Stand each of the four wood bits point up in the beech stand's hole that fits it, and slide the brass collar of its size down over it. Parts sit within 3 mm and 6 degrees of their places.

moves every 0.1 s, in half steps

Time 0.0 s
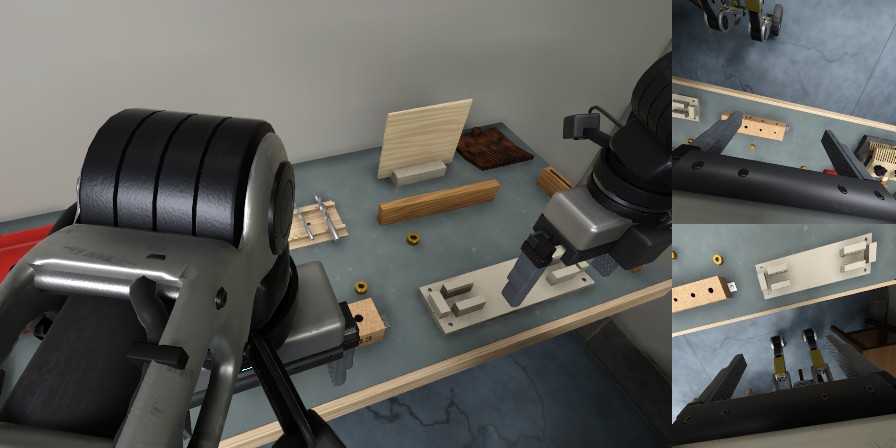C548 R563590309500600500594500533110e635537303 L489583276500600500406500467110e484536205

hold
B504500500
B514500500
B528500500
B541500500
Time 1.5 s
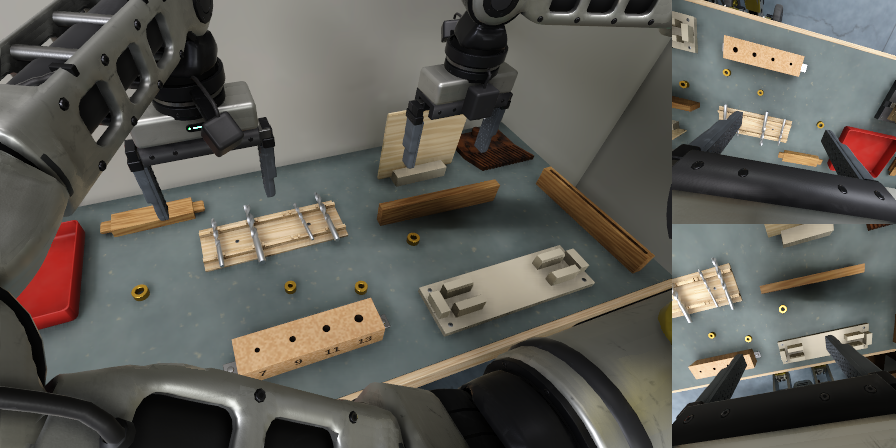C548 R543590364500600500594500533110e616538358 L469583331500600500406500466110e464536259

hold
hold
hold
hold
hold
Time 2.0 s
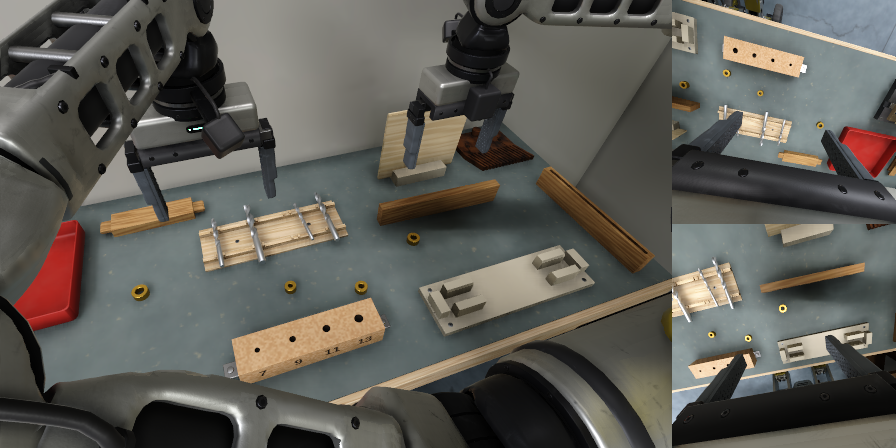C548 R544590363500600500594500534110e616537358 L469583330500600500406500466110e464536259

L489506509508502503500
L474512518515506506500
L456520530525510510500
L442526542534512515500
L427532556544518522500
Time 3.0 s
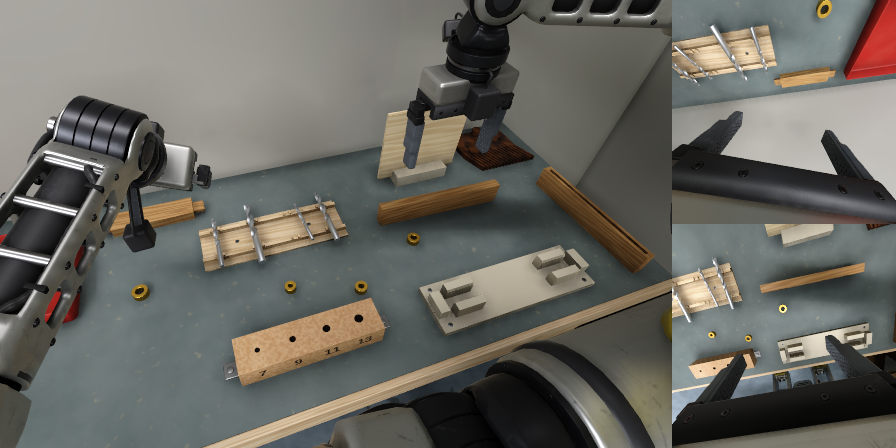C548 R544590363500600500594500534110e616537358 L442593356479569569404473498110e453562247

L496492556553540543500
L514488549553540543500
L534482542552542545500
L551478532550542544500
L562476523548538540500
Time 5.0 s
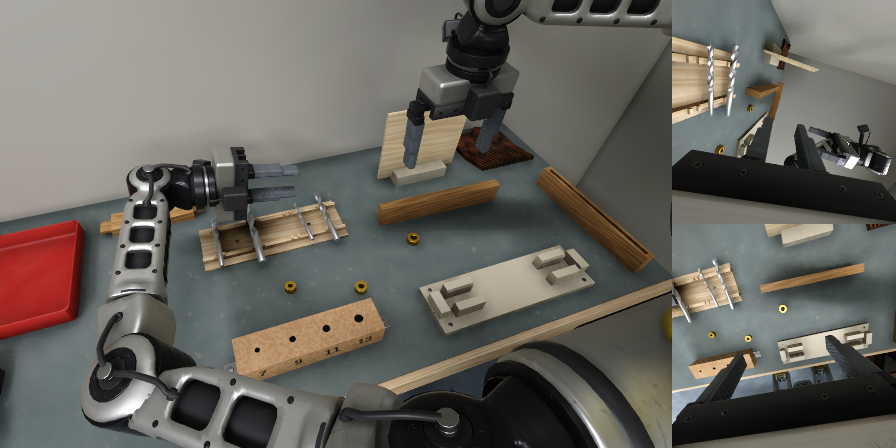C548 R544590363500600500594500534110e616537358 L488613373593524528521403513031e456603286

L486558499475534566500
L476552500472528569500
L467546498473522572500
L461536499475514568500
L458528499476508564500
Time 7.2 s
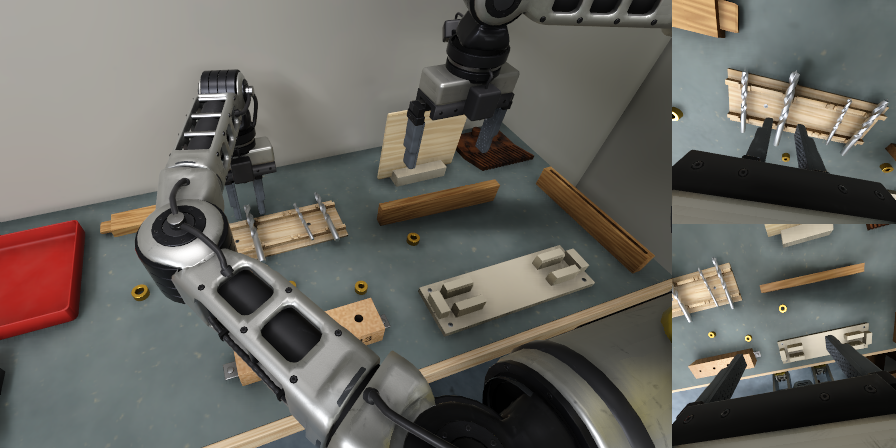C548 R544590363500600500594500534110e616538358 L466632372507598480594500534031e467581311

L503550490
L504546491
L503536492
L502526494
L500516497
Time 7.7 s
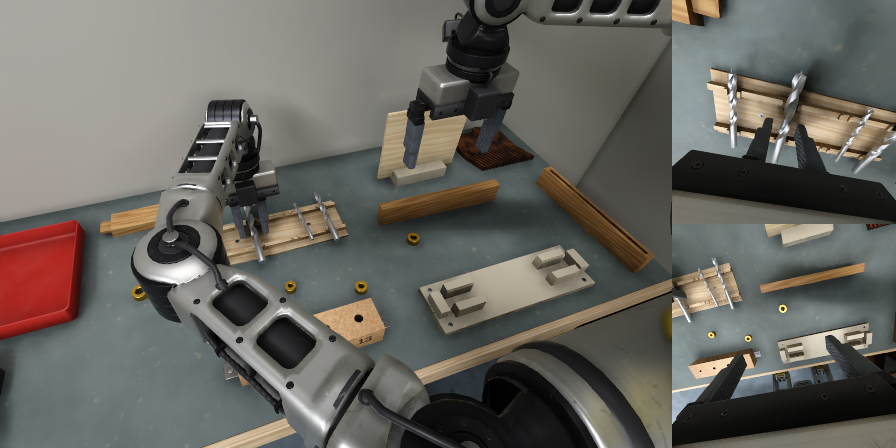C548 R544590363500600500594500534110e616538358 L467642370507598480594500534031e465585309

L501508498
hold
hold
L500500500500500500469
hold
hold
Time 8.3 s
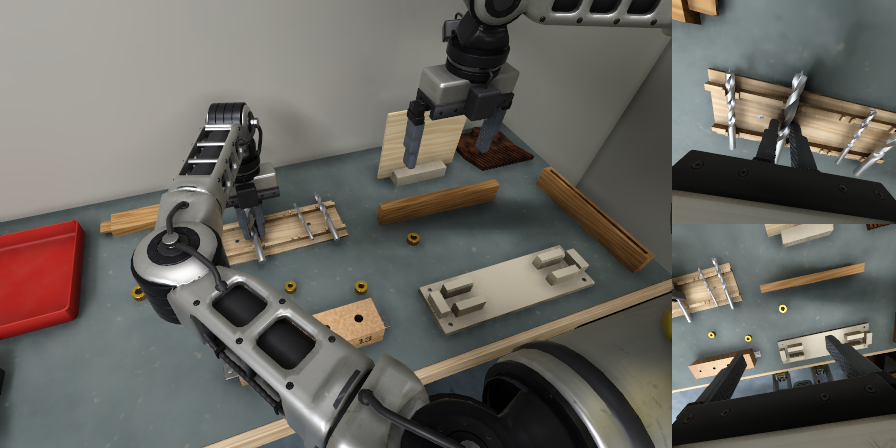C548 R544590363500600500594500534110e616538358 L467643370507598480594500534012e465586308

hold
hold
hold
L500480500
L500458500501502498500
L505442496509508494500
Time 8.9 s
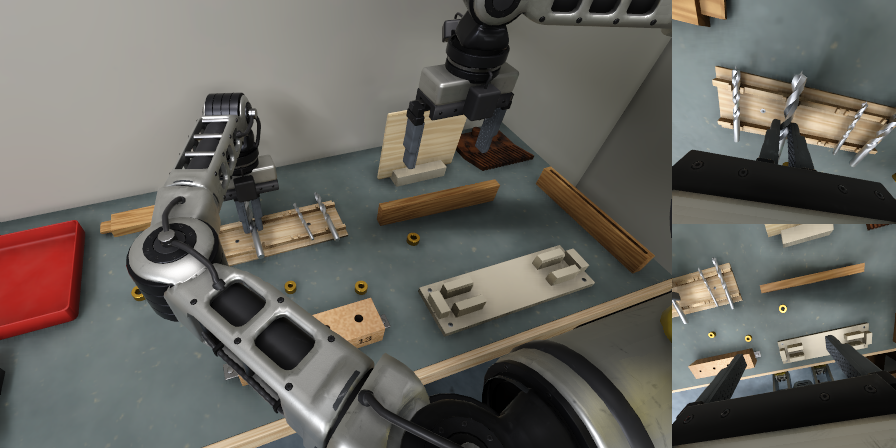C548 R544590364500600500594500534110e616538358 L467637370508598481595499532012e464584308

L510442493517516490500
L515458486529526484500
L521476481536534477500
L524486478540536475500
L525486479542536473500
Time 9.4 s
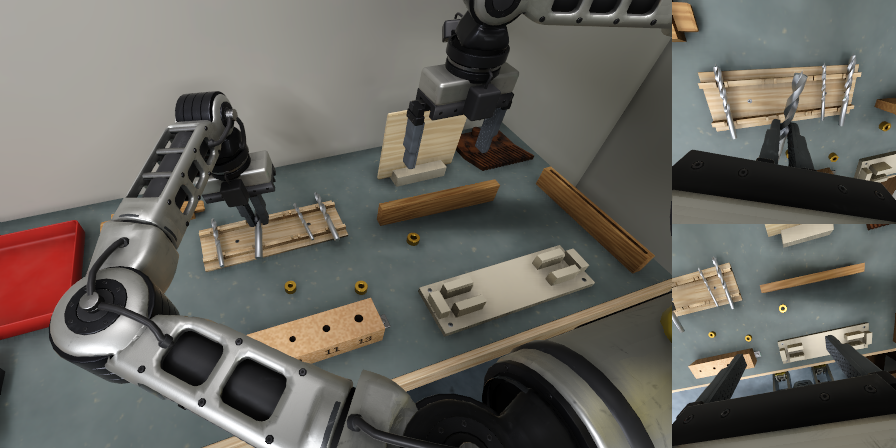C548 R544590363500600500594500534110e616538358 L472629365523597507597477502012e455584292

L525484479542538473500e473512421
L525484479543538475500e478508425
L526484477543536475500
L528484476542536473500
L526480474540538475500
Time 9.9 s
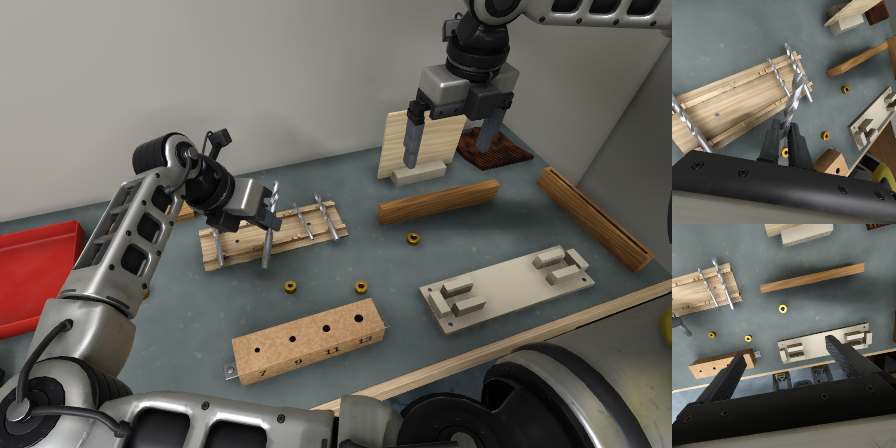C548 R544590363500600500594500534110e616538358 L479625359551581530583463458012e450587273

L526482474540538475500
L524482473543538475500
L526480472543538475500
L525480469542538476500
L525480469540538475500
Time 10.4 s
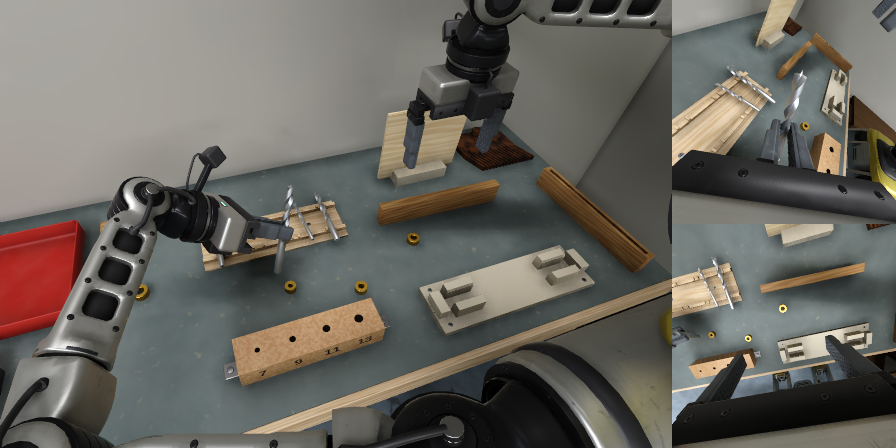C548 R544590363500600500594500534110e616538358 L486619352578553533554471421012e449590262

L525480469540538475500
L525480469542536476500
L522480469539534477500
L518482471535532479500
L514488478527526483500
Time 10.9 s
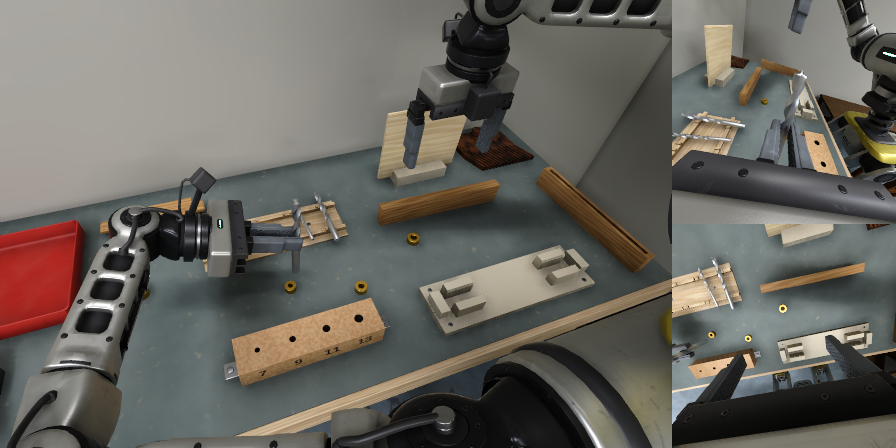C548 R544590363500600500594500534110e616538358 L491614344595525520522495403012e450594261

L509492484518518489500
L506496492509508494500
hold
hold
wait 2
L514498488
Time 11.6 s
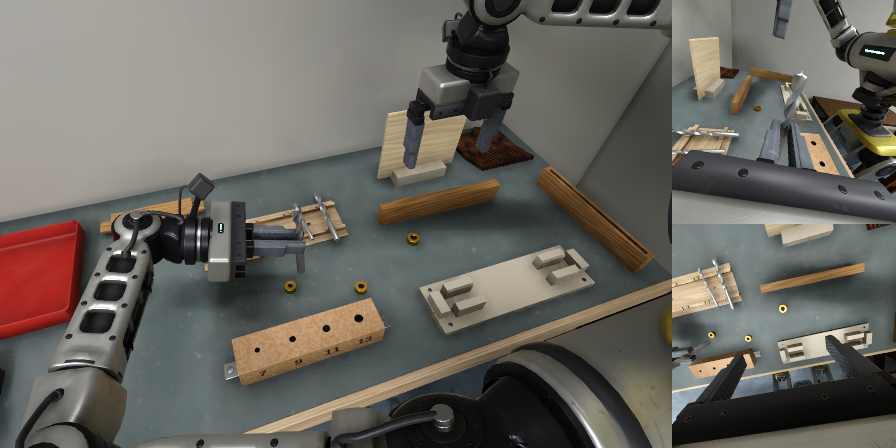C548 R544590363500600500594500534110e616538358 L492614342596521517517500401012e450596262

L532496473
L554492456
L568490443
L572490438
L567492442
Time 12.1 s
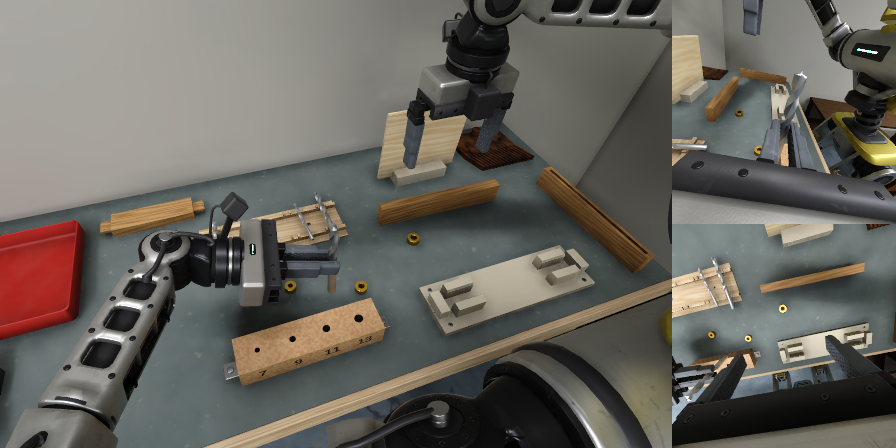C548 R544590363500600500594500534110e616538358 L506612330596521517517500401012e450590250

L553500454
L537510470500502500500
L518522486
L506528495
L501520498
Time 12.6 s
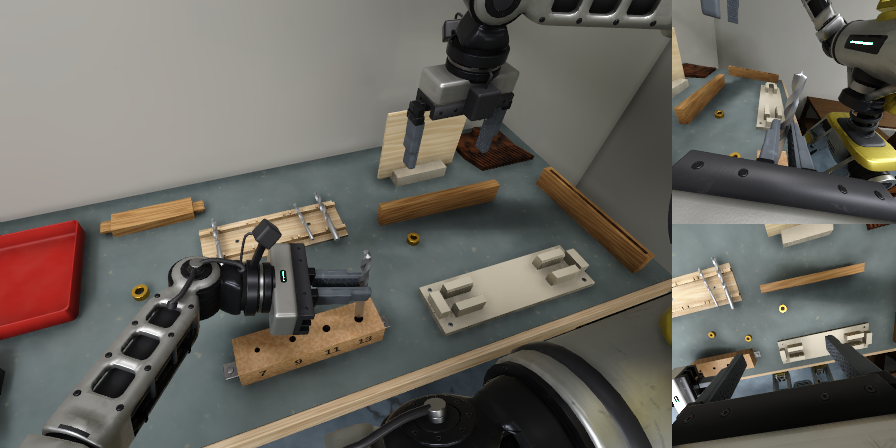C548 R544590363500600500594500534110e616538358 L515615323596521516516500401012e451587245

hold
hold
hold
L500502500
hold
L499506502
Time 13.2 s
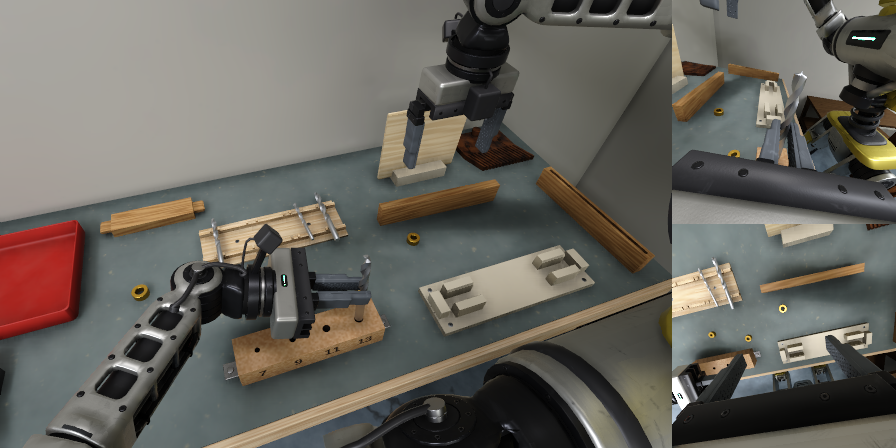C548 R544590363500600500594500534110e616538358 L515617323596521516516500401012e451587245

L499508502
L500512500
L500512500
L500512500
L500512500
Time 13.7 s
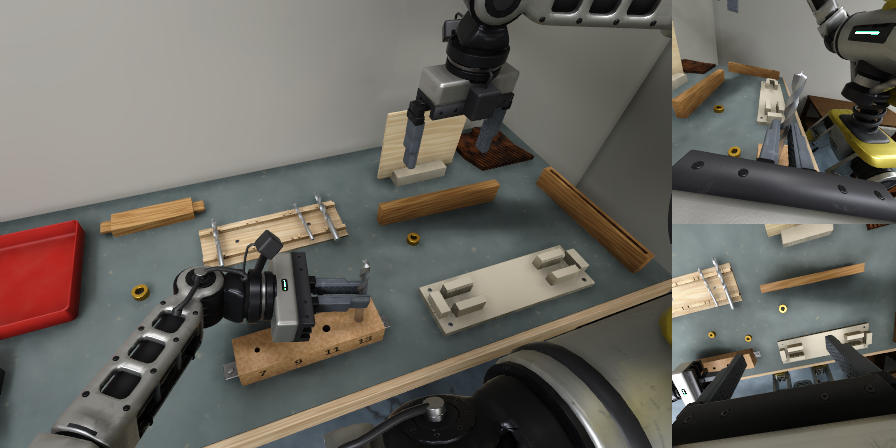C548 R544590363500600500594500534110e616538358 L515620323596521516516500401012e451589246

L498512499
L498512499
L500512500
L500512500
L500510500
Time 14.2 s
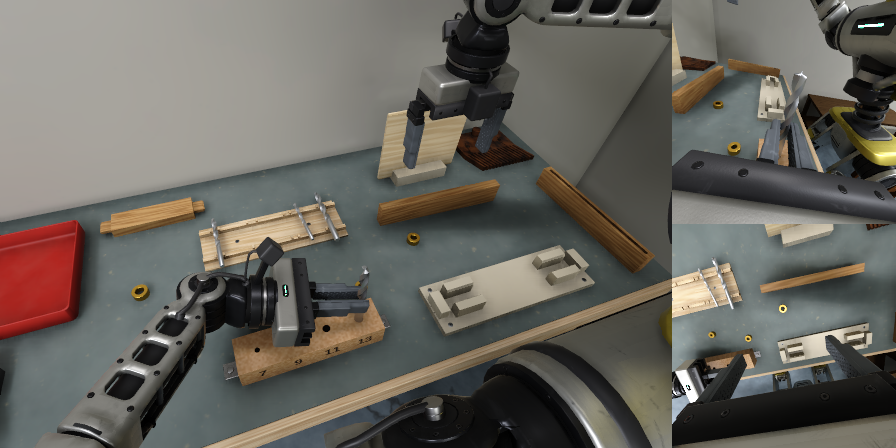C548 R544590363500600500594500534110e616538358 L515623323596521516516500401012e451590247

L498510499
L498512499
L498512499
L500508500
L500504500
hold
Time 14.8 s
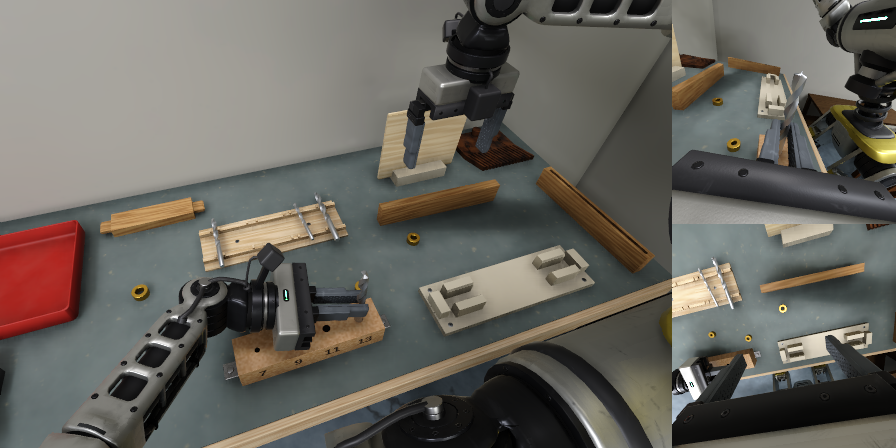C548 R544590363500600500594500534110e616538358 L515625323597521516516500401012e451590247

hold
L500500500
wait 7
L500500500500500500515
hold
hold
hold
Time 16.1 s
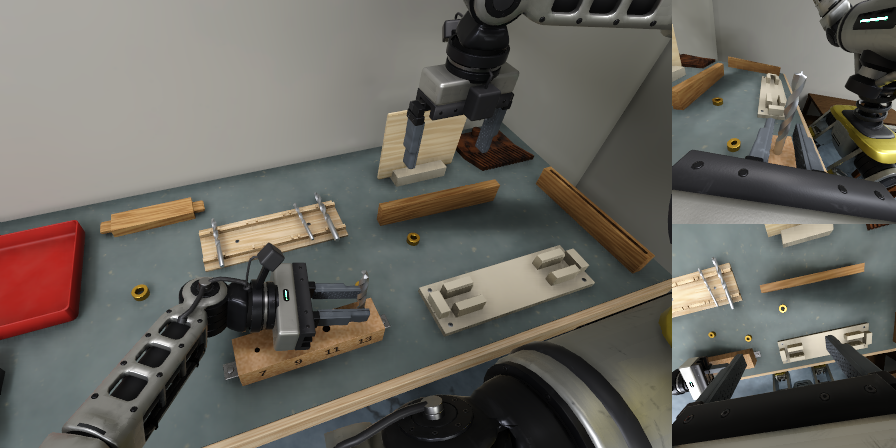C548 R544590363500600500594500534110e616538358 L515625323596521516516500401027e451590247

L496500499
L478496496
L458496497500496503500
L439506510496490509500
L424518526494484515513
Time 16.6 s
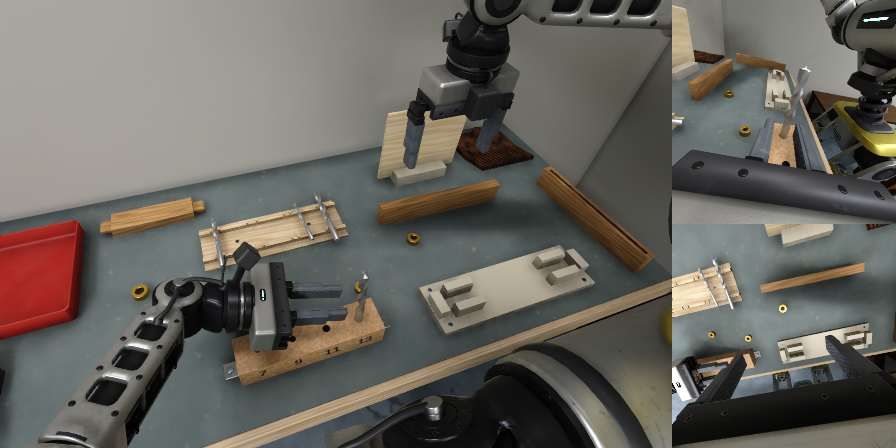C548 R544590363500600500594500534110e616538358 L505626324595525520521499402027e451588245

L407526539489476522500
L393530546488470526506
L382526543487466528500
L379522538487464525500
L374516530486462522500
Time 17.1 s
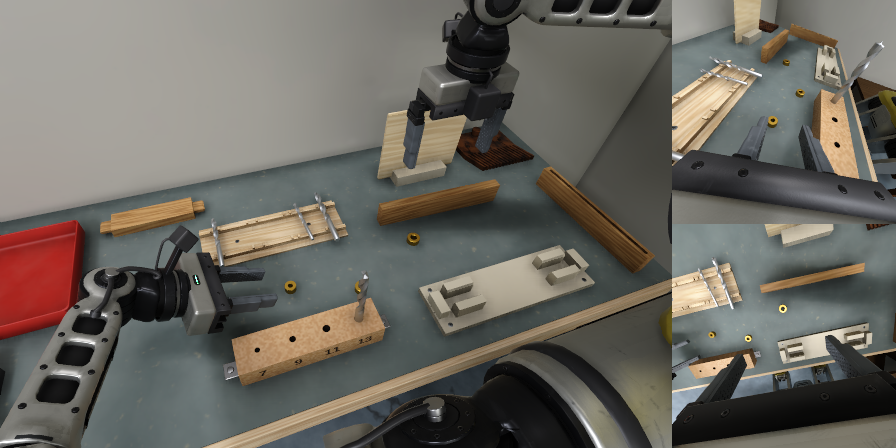C548 R544590363500600500594500534110e616538358 L475633335577548541549496413044e451587245

L372512523486460522500
L369508517488460521500
L370504509487458518500
L370500502488458516500
L375496496489458515500
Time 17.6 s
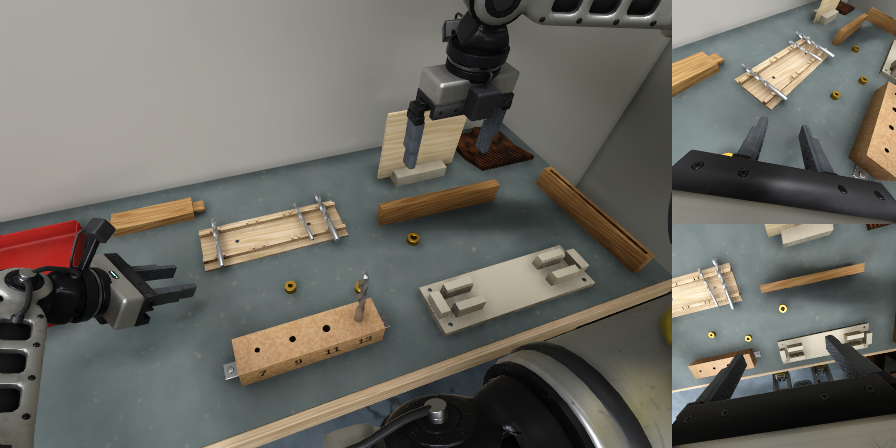C548 R544590363500600500594500534110e616538358 L440634338549565558578498437044e451586245

L389492489491462513500
L409494486491468509500
L434494489495476506500
L456496493496484505500
L478498496
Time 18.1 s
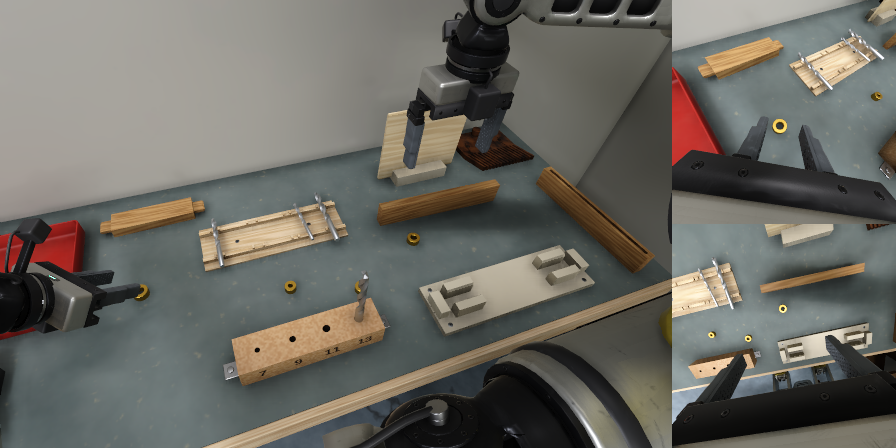C548 R544590363500600500594500534110e616538358 L421632335530571564590500457044e451585245

hold
hold
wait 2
L502502501
L504514505
L506526512
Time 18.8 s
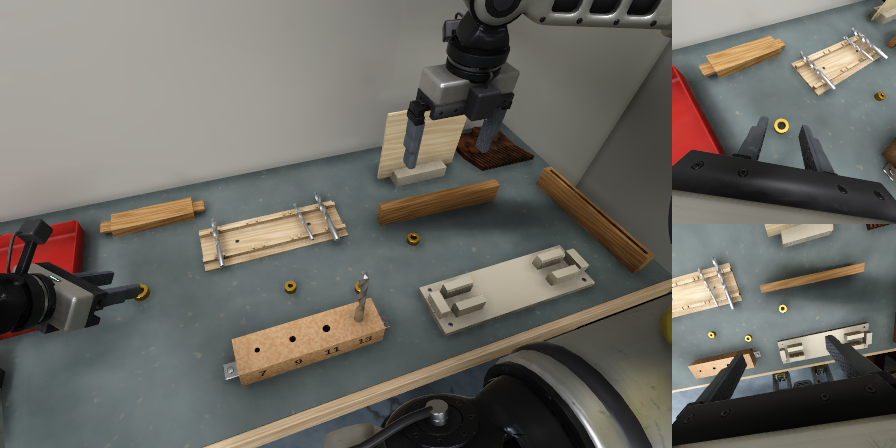C548 R544590363500600500594500534110e616538358 L422634336530571564590500457044e451586245

L509536519
L510540520
L510536517
L508530513
L503520510
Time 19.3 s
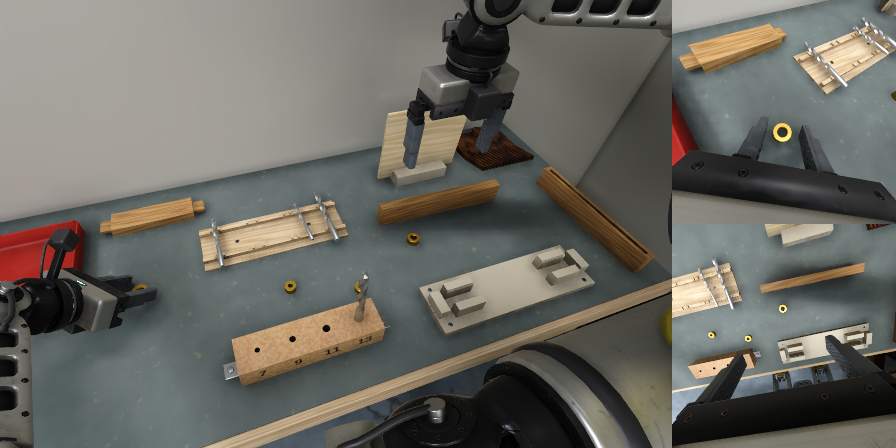C548 R544590363500600500594500534110e616538358 L424643340530571564590500457044e450590249

L503514507500500500460
L502506504500500500460
L500502500500500500473
hold
L500498500
L500480500
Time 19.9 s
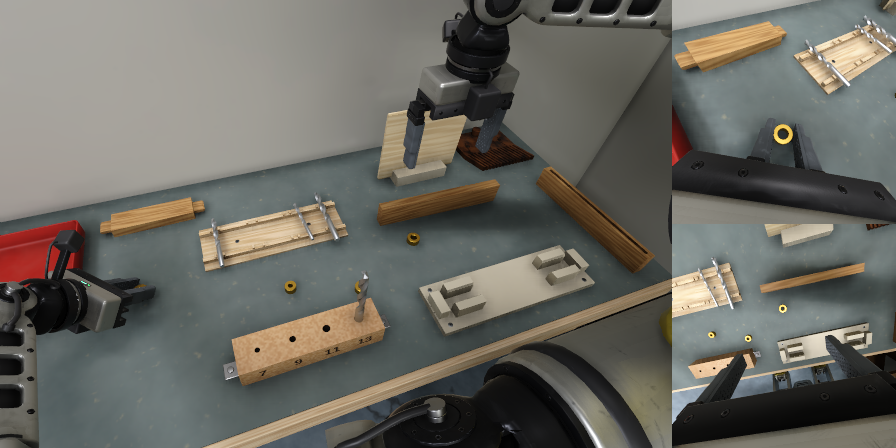C548 R544590363500600500594500534110e616538358 L424644341531571564590500457025e450590249

L506458499500502500500
L529444494500510500500
L559442491500520500500
L589446486500530500500
L610450481501540498500
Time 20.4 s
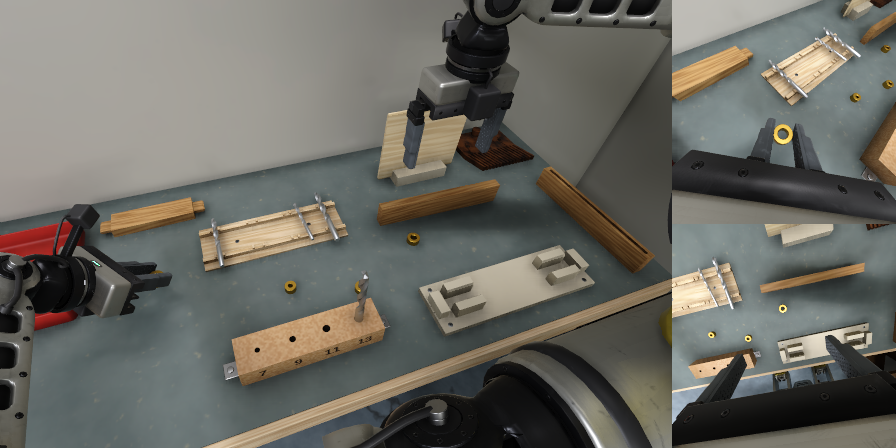C548 R544590363500600500594500534110e616538358 L439630338540571558582500442025e451585244

L620452478501544498500
L622452478500544500500
L622452478500544500500
L621452476500544497500
L621452476500544497500
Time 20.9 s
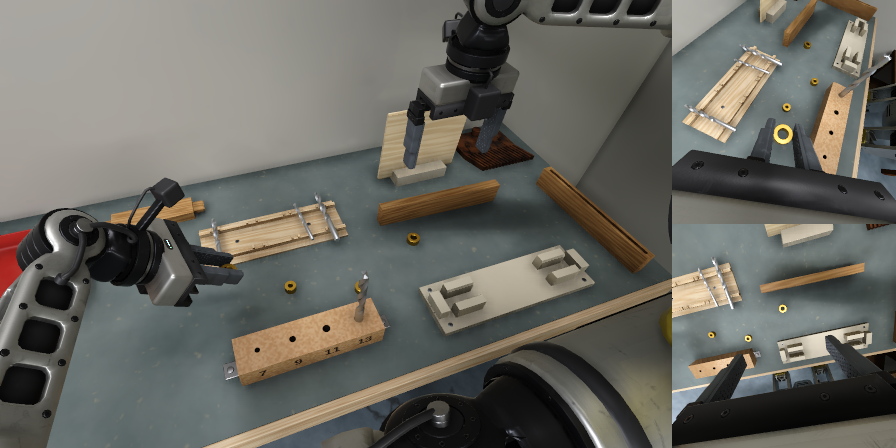C548 R544590363500600500594500534110e616538358 L471617332560571537553500415025e452581241

L620452478501542498500
L618452477500542500500
L618452477498544499500
Re500500500 L616452476498544499500e488520558
L611454477501540498500
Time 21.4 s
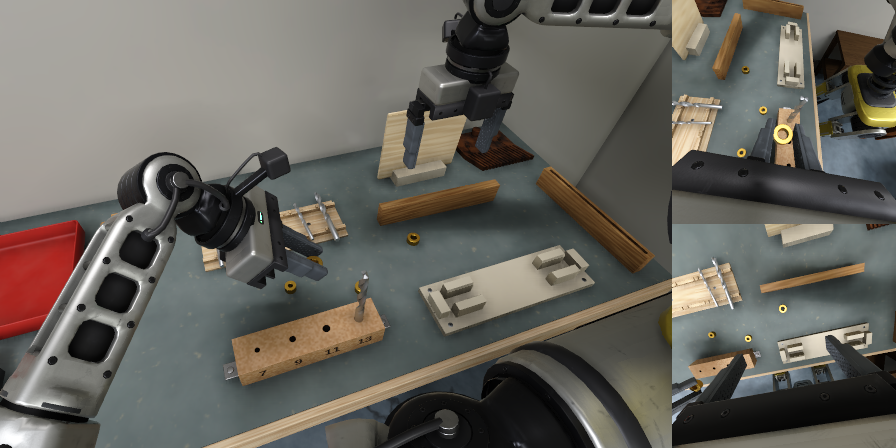C548 R544590364500600500594500534110e616538358 L502605326569571512517500401025e450586250

L594460479501534498500
L573474484500528497500
L546496491500518497500
L522514496500508500500
L508514499500502500500
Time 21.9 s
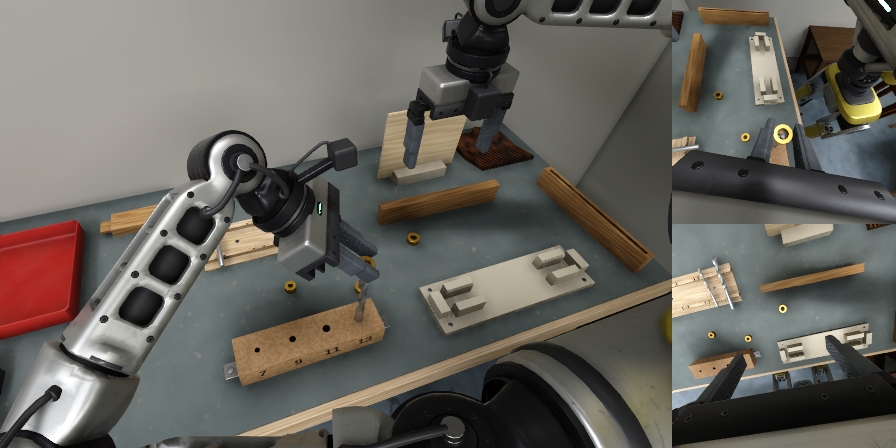C548 R544590363500600500594500534110e616538358 L515602323571571500499500400025e449589262

hold
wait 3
L499502502
L499506502
L499512502
L500516500
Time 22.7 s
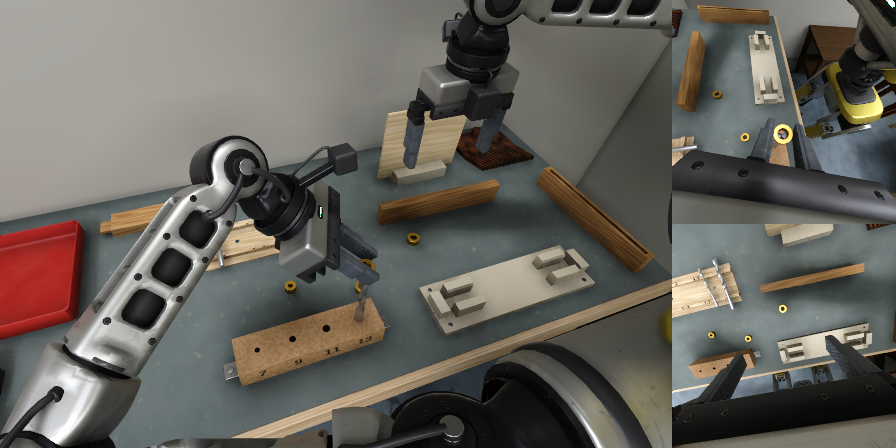C548 R544590363500600500594500534110e616538358 L516604323571571499499500400025e449589261

L500518500
L500524500
L500538500
L500552500
L500558500
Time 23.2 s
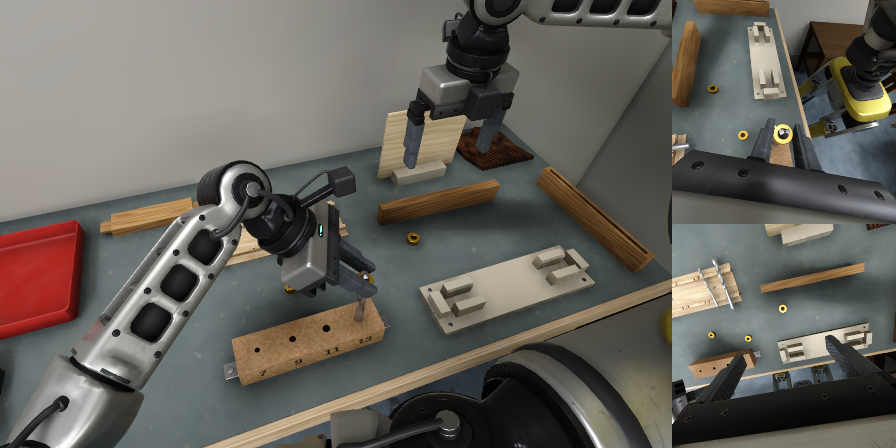C548 R544590363500600500594500534110e616538358 L516613323571571499499500400025e449590259

L500562500
L500562500
L500562500
L499556502
L500548500
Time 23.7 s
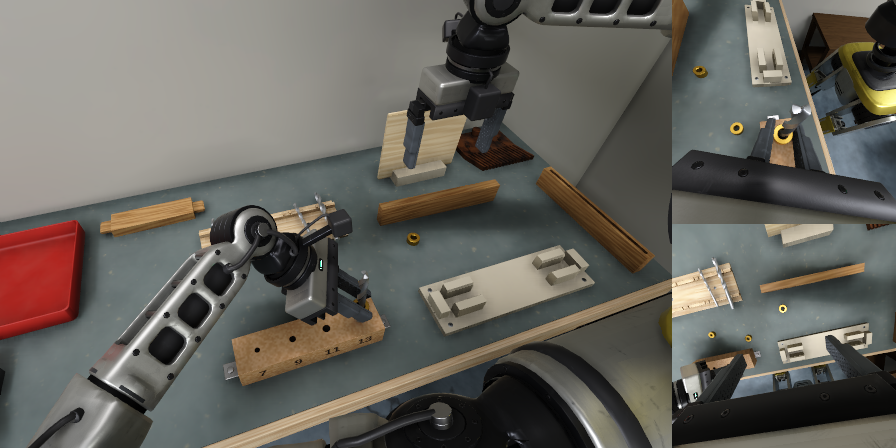C548 R544590363500600500594500534110e616538358 L516629323571571499499500400025e450593257

L500534500
L498522499
hold
hold
hold
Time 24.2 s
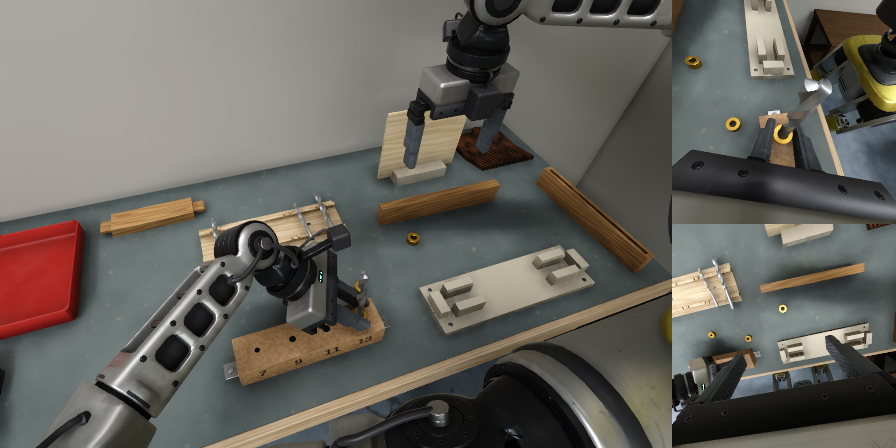C548 R544590363500600500594500534110e616538358 L516634323571571500499500400025e450594256

L500502500500500500510
L500502500500500500509
hold
hold
L492492501
L477480501
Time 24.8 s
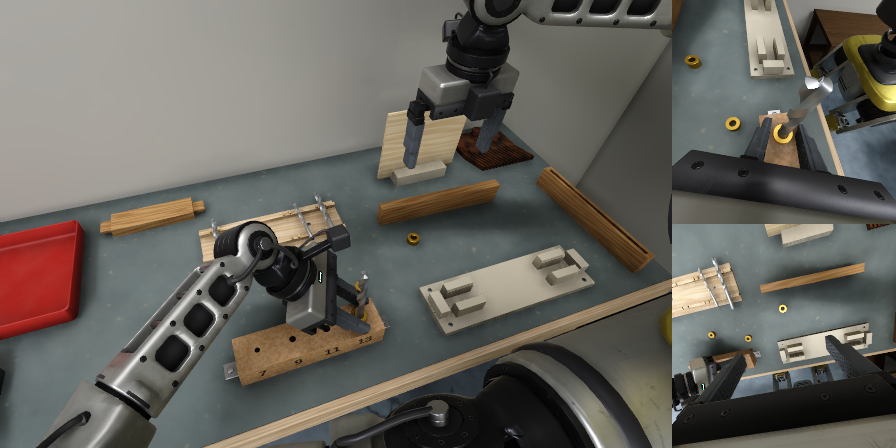C548 R544590363500600500594500534110e616538358 L515634323571571499499500400034e450594256

L462470505499498502500
L452462512495492504500
L456468530489478509500
L472484549481464513500
L488500561475454517500
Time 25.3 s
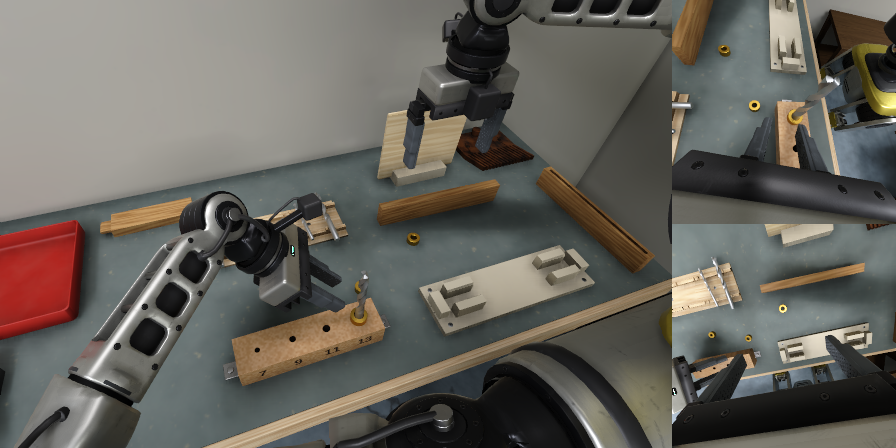C548 R544590363500600500594500534110e616538358 L505626329566575504515492401034e450593258

L495504565473450520500e501508560
L495504565473450520497
L493502564473450520500
L492504566473448520500
L492504566473448520500
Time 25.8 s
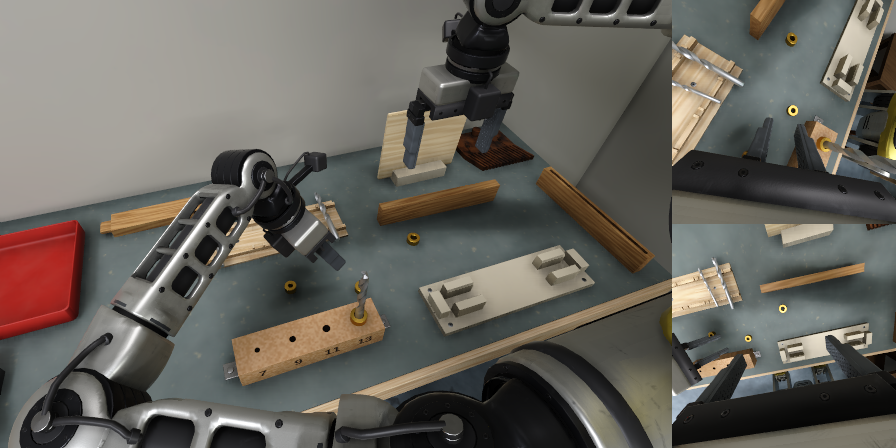C548 R544590363500600500594500534110e616538358 L503627346548587510559476423031e451595275

L493504564474450518500
L493502561474450518500
L493502561473448520500
L493502561473448520497
L494502560473450520500
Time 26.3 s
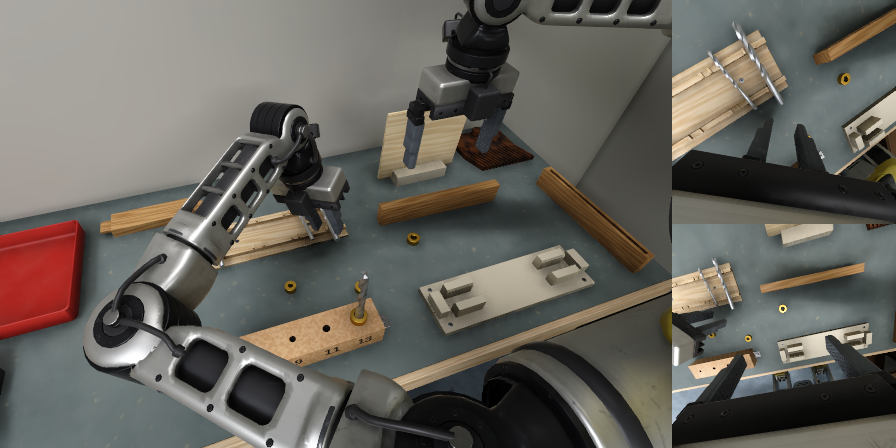C548 R544590363500600500594500534110e616538358 L501628363528596504590475465028e458592296

L492502559473450520500
L492500559473450520500
L494500560473450520500
L496500556476452520500
L496500549480458518500
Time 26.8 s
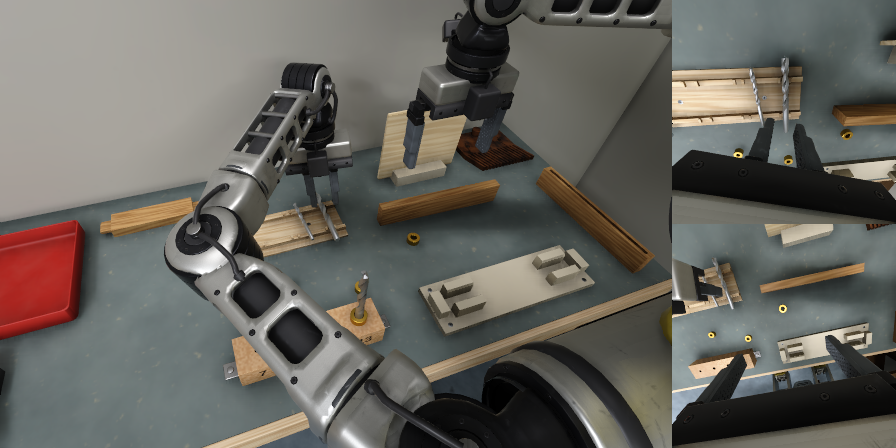C548 R544590363500600500594500534110e616538358 L500628379512599489599490514028e473587317

L496500539482466514500
L497500528487476511500
L498500516494486505500
L498500506
hold
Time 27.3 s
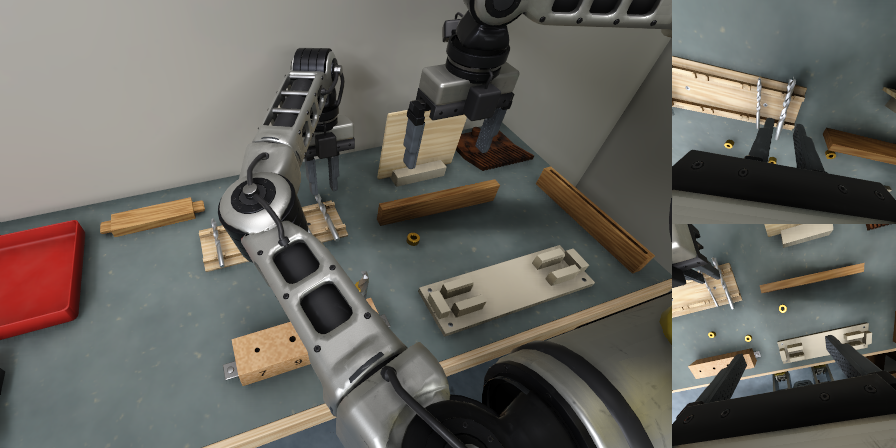C548 R544590363500600500594500534110e616538358 L499628385507598480594500533028e483584325

L500502500500500500500
hold
hold
hold
L501516498
L502532494
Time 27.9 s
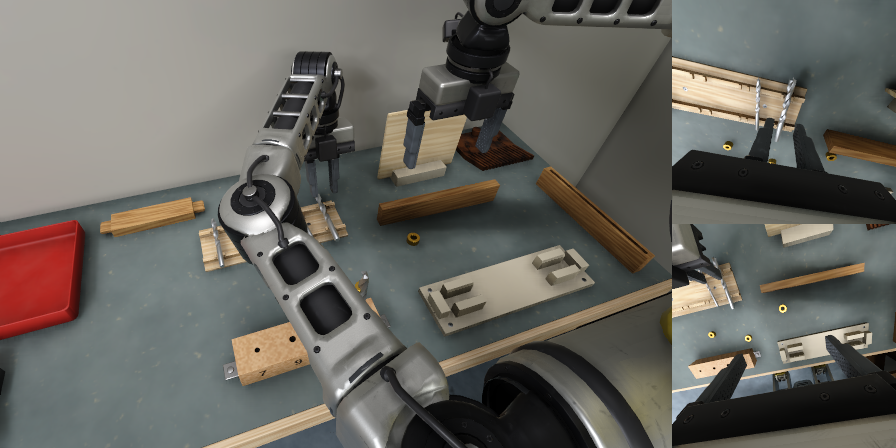C548 R544590363500600500594500534110e616538358 L499630385507598480594500533028e483584325

L504546491
L504548491
L503544492
L502536494
L502526494
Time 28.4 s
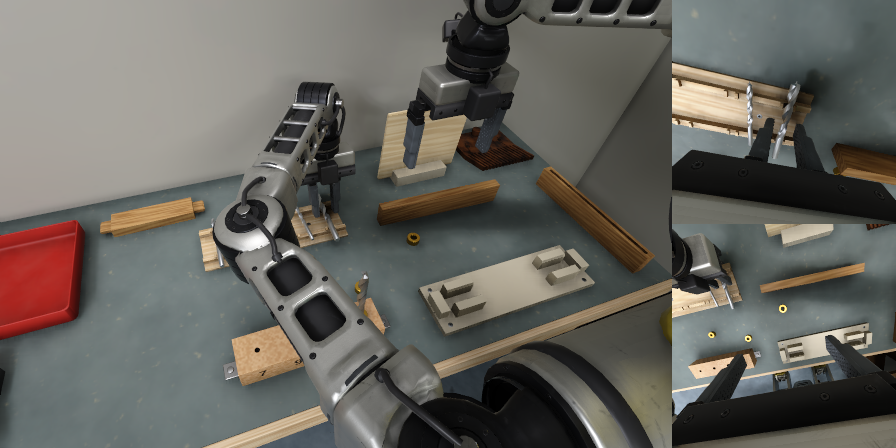C548 R544590363500600500594500534110e616538358 L500641383507598480594500533028e481590323

L501516496
hold
L500502500
L500502500500500500472
hold
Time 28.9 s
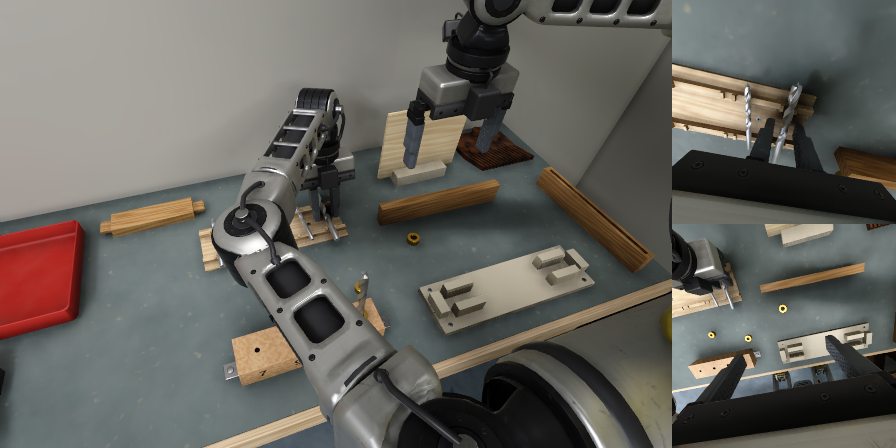C548 R544590363500600500594500534110e616538358 L500643382507598480594500533012e480591323

hold
hold
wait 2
L500480500
L501458498
L500442490508506496500
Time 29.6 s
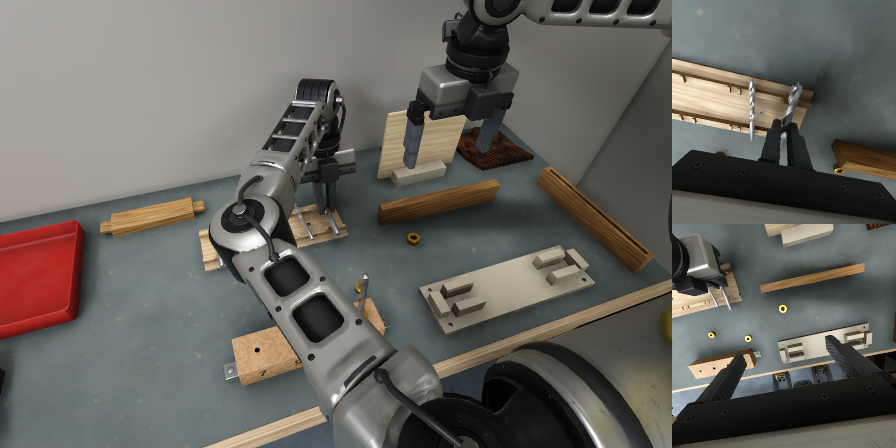C548 R544590364500600500594500534110e616538358 L500637382507598481594499533010e480590323

L500442480517514490500
L499458464527524483500
L502476452535532479500
L503486445539536477500
L503484445540538475500
